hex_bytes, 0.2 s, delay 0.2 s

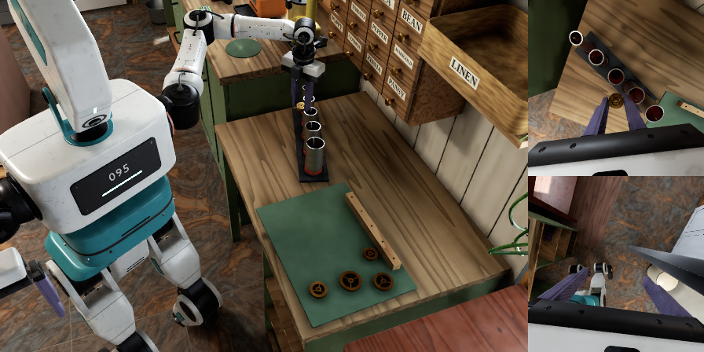R -427 732 354, 0 100 1, -84 0 -54, 128. L 102 937 1214, 0 100 0, 81 0 -59, 34. Base. Camera 1128, -1 72 69, 100 2 0

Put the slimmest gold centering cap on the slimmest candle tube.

800800800800800800000A2971A7F38067F476DC8C800800800
